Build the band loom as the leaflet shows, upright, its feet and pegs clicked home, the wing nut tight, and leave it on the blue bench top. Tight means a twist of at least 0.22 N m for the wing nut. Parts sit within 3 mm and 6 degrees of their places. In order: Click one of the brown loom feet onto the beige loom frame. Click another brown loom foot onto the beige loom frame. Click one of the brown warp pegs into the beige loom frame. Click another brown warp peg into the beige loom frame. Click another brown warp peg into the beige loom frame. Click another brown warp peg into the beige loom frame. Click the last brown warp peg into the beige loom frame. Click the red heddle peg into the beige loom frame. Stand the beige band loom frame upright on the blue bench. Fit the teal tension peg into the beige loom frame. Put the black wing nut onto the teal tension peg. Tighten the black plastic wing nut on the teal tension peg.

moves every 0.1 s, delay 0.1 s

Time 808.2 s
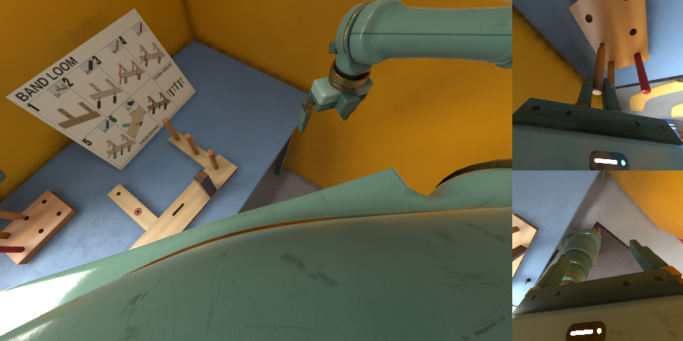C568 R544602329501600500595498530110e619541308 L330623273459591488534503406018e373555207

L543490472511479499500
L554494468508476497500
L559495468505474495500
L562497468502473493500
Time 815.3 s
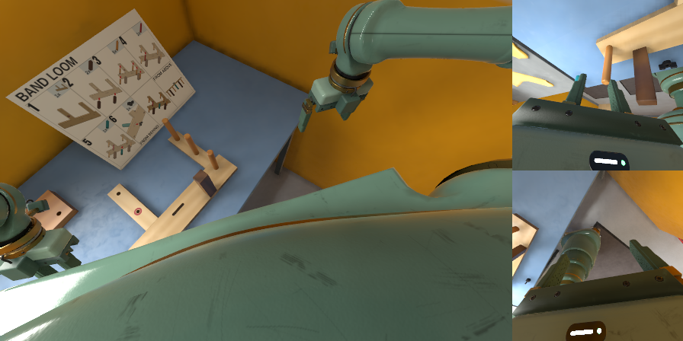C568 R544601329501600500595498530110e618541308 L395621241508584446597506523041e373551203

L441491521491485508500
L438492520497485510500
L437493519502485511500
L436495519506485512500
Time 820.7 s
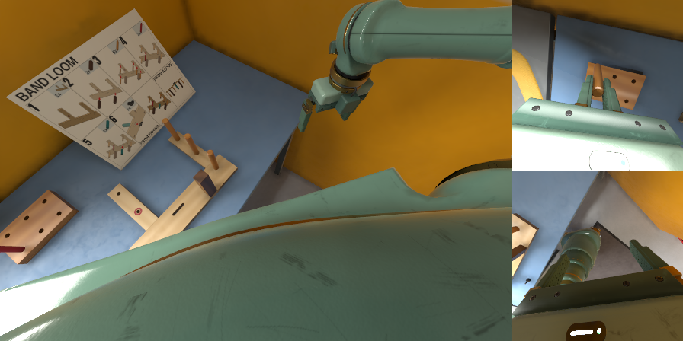C568 R545601329502600500595498530110e619541308 L325621268466594498551520583018e373551201

L553490530499502514500
L558493529500501506500
L562497527500501499500
L566500526499501493500
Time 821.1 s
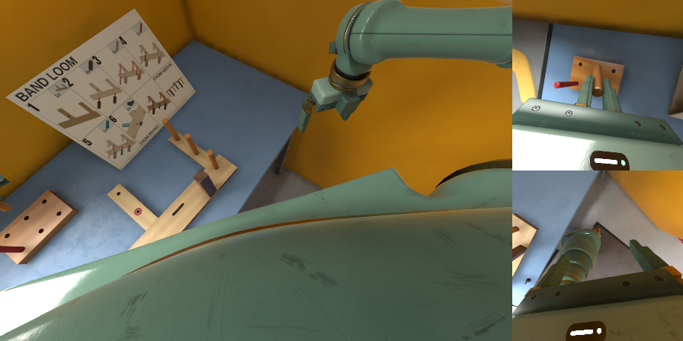C568 R545601329502600500595498530110e619541308 L349616281451587499550529581018e376563208

L569503524499501486500
L569506522500501481500
L565508518500500478500
L559509514500500476500e510517518
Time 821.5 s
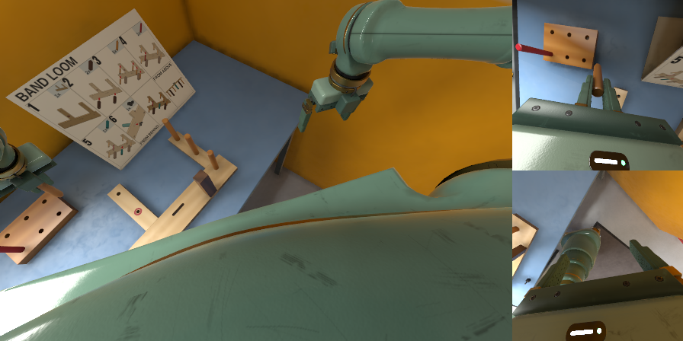C568 R544601329502600500595498530110e619541308 L376618291471596500556517581018e379571219

L546509510500501478500
L534509506500501482500
L523509503501501488500
L515511501500500493500
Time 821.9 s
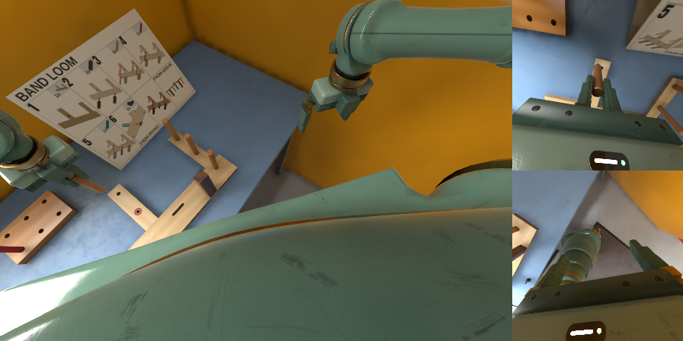C568 R544601329501600500595498530110e619541308 L389621294494600500559503580018e381574222

L509512500500500496500
L505512500
L502511500
L502509500
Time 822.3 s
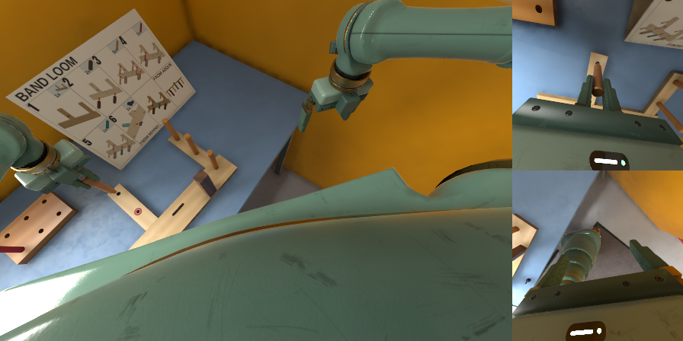C568 R544601329501600500595498530110e619541308 L392626294500600500560500580018e383578222

L502505500
L502502499
hold
hold
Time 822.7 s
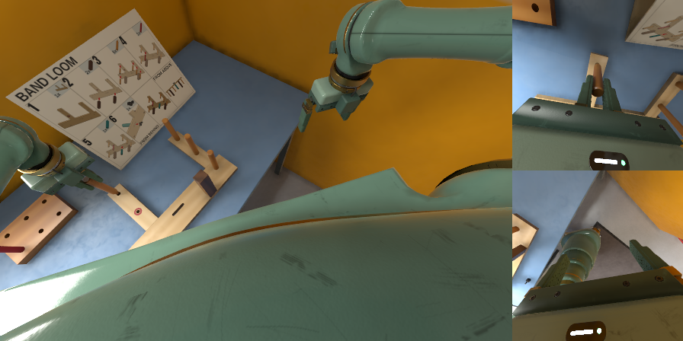C568 R545601329501600500595498530110e619541308 L392628295500600501560500580018e384579222

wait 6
L503500499
L503502499
L502504499
L502505499
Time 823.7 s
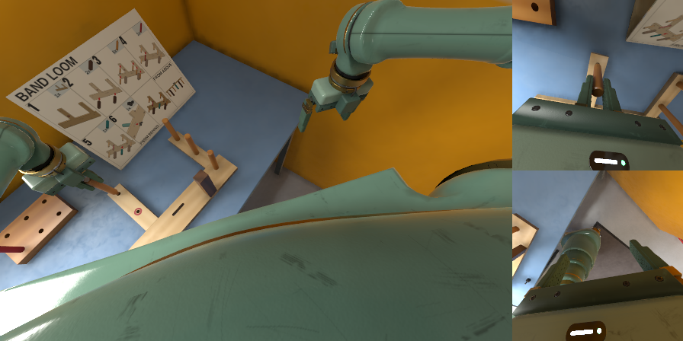C568 R544601329501600500595498530110e619541308 L392629294500600501560500580018e384580221

L502505499
hold
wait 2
L502501499
L502504499e505506501
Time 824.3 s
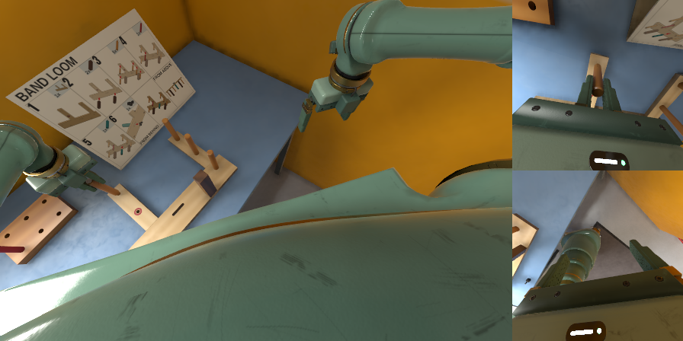C568 R544601329501600500595498530110e619541308 L392631294500600501560499580018e385580221

L502506499
L502507499
L501507499
L501507499
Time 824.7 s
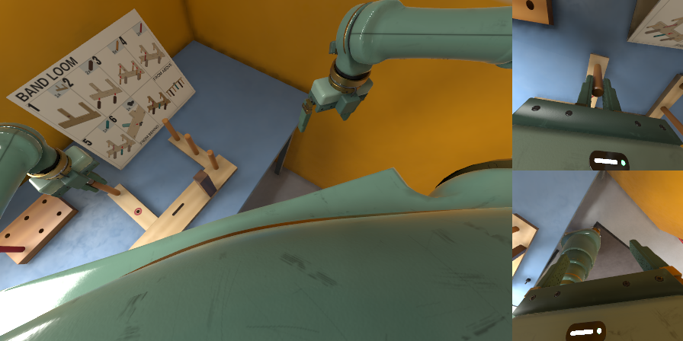C568 R544602329501600500595498530110e618541308 L392633294500600501560499580018e386582221

L502509499
L502510499
L501510499
L501511499
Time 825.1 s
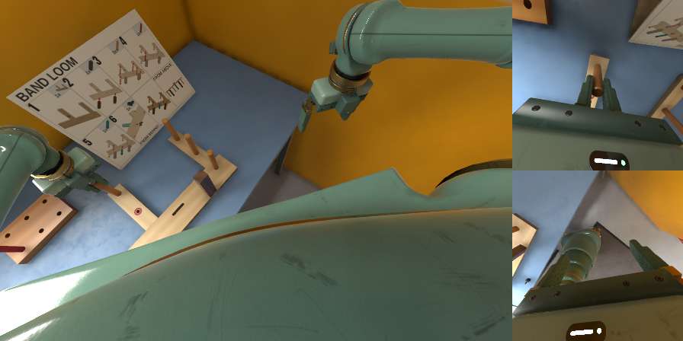C568 R544602329501600501595499530110e618541308 L391634295500600501560499580018e387583221

R501501500 L501500499500500500500
hold
hold
hold
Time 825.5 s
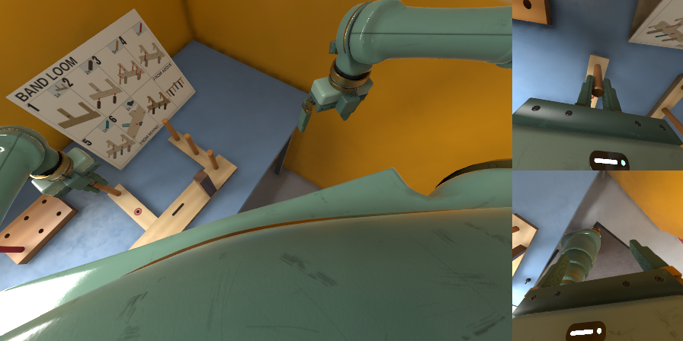C568 R545601329502600500595498530110e619541308 L392634294500600501560499580018e387582220

hold
hold
hold
L502499499
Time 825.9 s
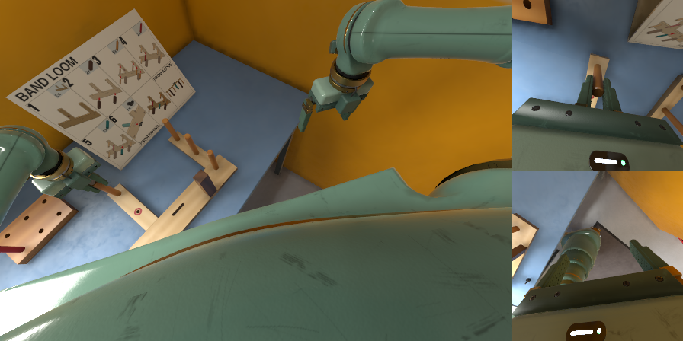C568 R544601329501600500595498530110e619541308 L392634294500600501560499580018e387582221

hold
hold
L502498499
L502497499
hold
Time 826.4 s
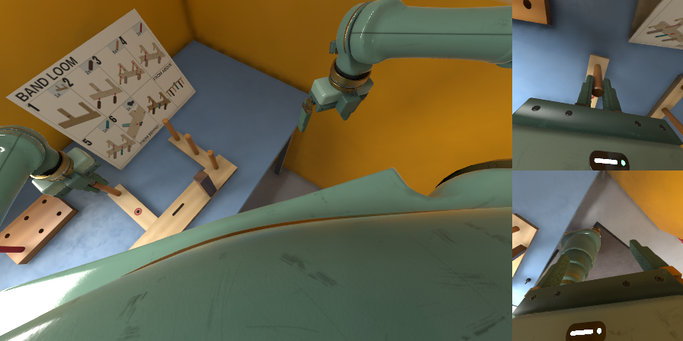C568 R545601329501600500595498530110e619541308 L392634294500600501560499580018e387582220

hold
hold
L502500499
L502501499499500500522
hold
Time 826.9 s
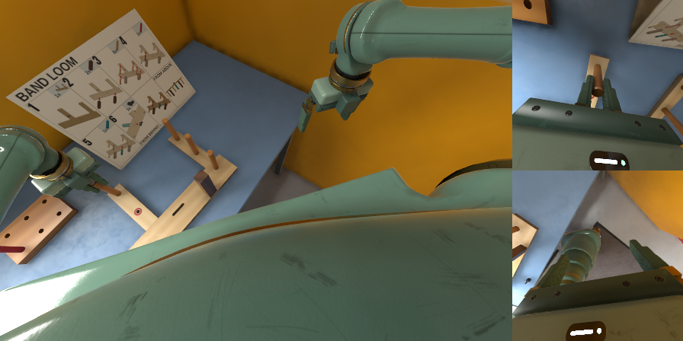C568 R545601329501600500595498530110e619541308 L392634294500600501560499580018e386582220

hold
hold
hold
hold
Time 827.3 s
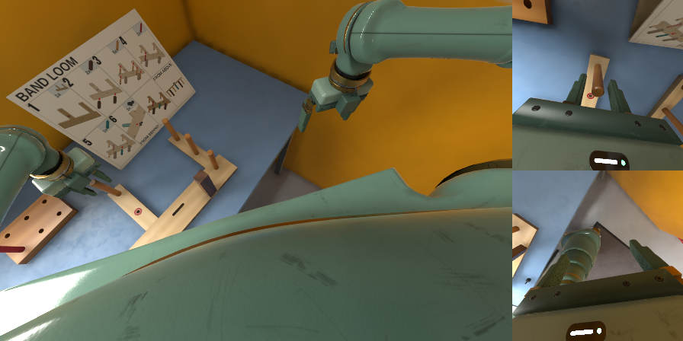C568 R544601329501600500595498530110e619541308 L392634294500600501560500580040e386582221

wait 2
L502488500
L500476498501501500500
L489468491504503500500
L477468481507505499500e485477470
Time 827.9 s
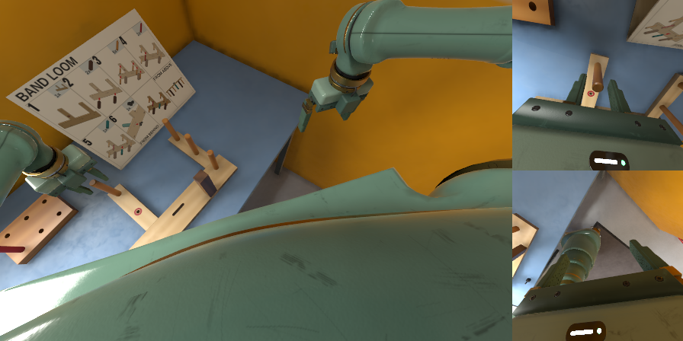C568 R544601329501600500595498530110e619541308 L391628294500600502561499579040e382577218

L463475471508505498500e488475458
L452483465507504498500e492475454
L447489462504503499500e497480461
L446493461502501500500e502490471
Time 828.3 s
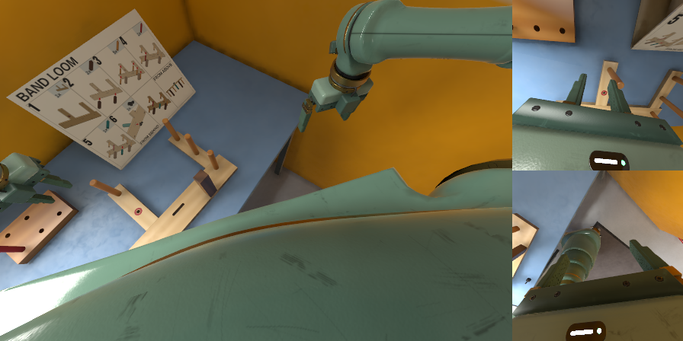C568 R545601329501600500595499530110e619541308 L373618282503599513565488575040e378565199

L446497459499497500500e505498481
L447500457496495500500e504501491
R502502499 L452501457493493501500e499498500
L458502459491491502500e496495505
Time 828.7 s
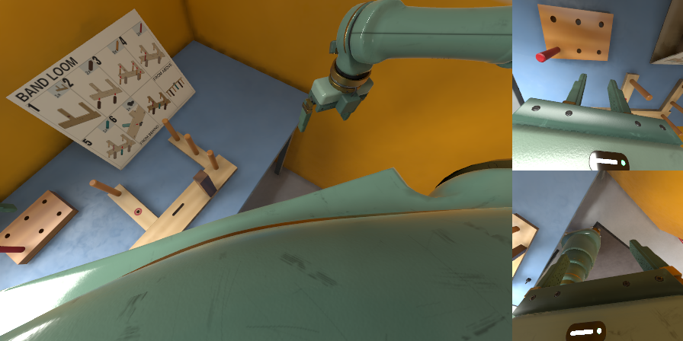C568 R544601329501600500595499530110e619541308 L353617268503599512564488576040e380564192

L469504466491491502500
L481507475493493502500
L493511485
L500512493
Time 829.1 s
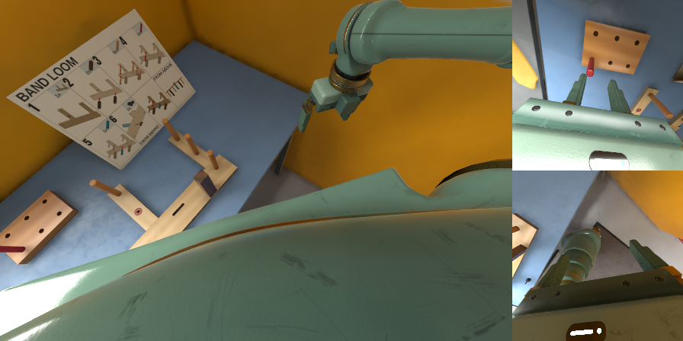C568 R545601329501600500595499530110e619541308 L337618254501600502555498584040e380562191

L503508496
L504503497
hold
hold
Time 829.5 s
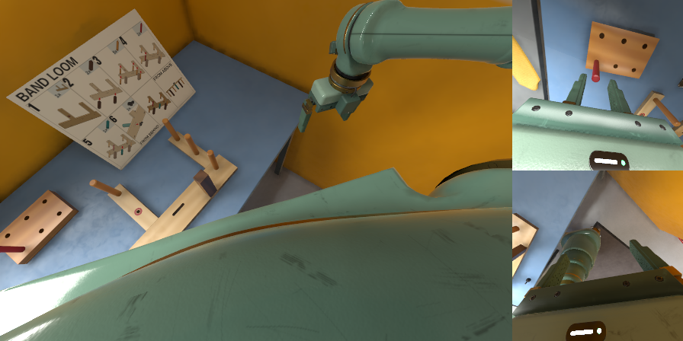C568 R545601329501600500595498530110e619541308 L336622253500600500554499584040e380563191

L504500498
hold
hold
hold
L504507496499499500500
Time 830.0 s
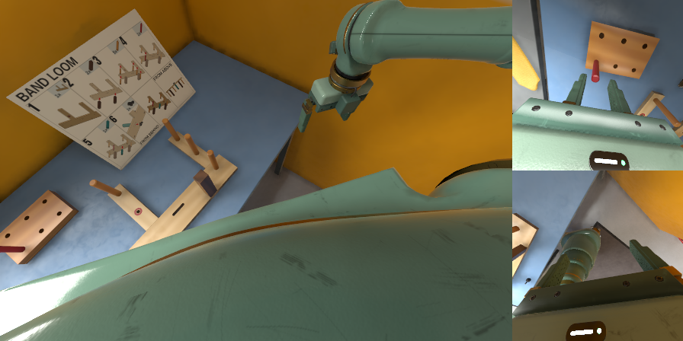C568 R544601329501600500595498530110e619541308 L336622253500600500554500584040e380563191

L503514495
L502519495
L503521495
L504517496
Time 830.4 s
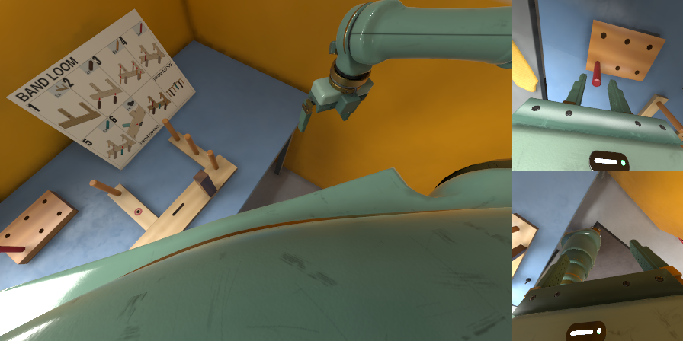C568 R544601329501600500595498530110e619541308 L336629253500600499553500585040e381566192

L503511497
L503505498
L503501497500499501500
hold
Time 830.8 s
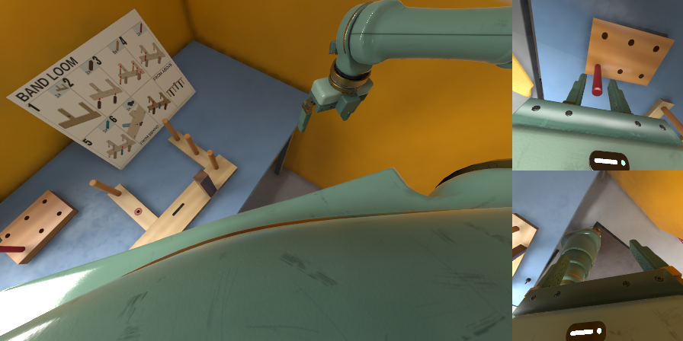C568 R544601329501600500595498530110e619541308 L336633252500600499553500584040e382567192

L503499497500500501491
hold
hold
hold
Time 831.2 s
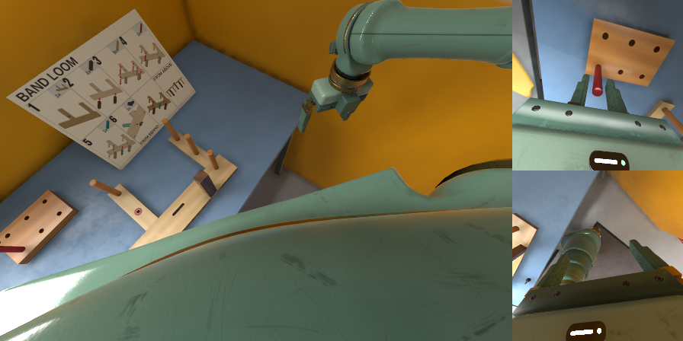C568 R545601329501600500595498530110e619541308 L336633252499600499553501585031e382567192

L503499498501500500469
hold
hold
L503499497
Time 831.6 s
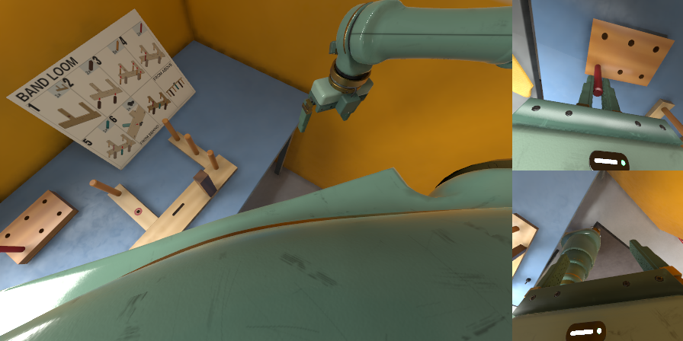C568 R544601329501600500595498530110e619541308 L336633252500600500553500584015e382568192

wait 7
L503490497
L505481498500500500500e495497509
L514477502501502500500
L526479507502506501500
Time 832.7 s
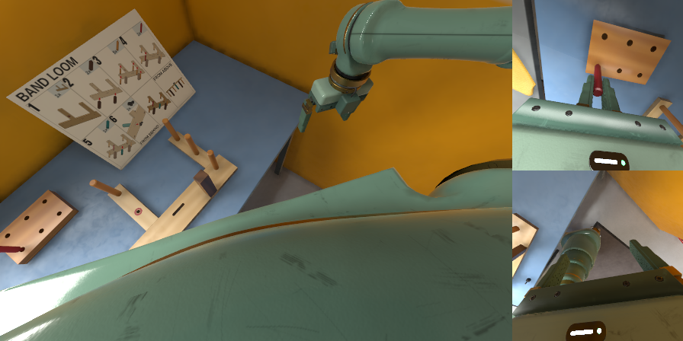C568 R545601329501600500595498530110e619541308 L337628253499600500554500584015e382565190

L541486513503511502500
L554493518503516502500
L560496521503519501500
L562497522502520501500e498505509
